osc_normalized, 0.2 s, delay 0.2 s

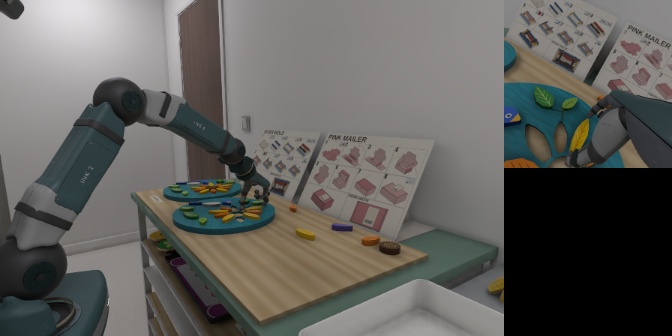R 566 417 51, -9 27 -96, 96 27 -2, 49, tips 15 2 124, 15 88 125, 7 44 66. Base. Camera 313 -607 362, 23 96 -17, 97 -24 -3

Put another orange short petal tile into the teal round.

[0.100, -0.135, 0.013, -0.033, -0.011, -0.028, -0.05, 0.000, 0.000, 0.000, 0.000, 0.000, 0.000, 0.000, 0.000, 0.010, 0.000, 0.000, 0.000]
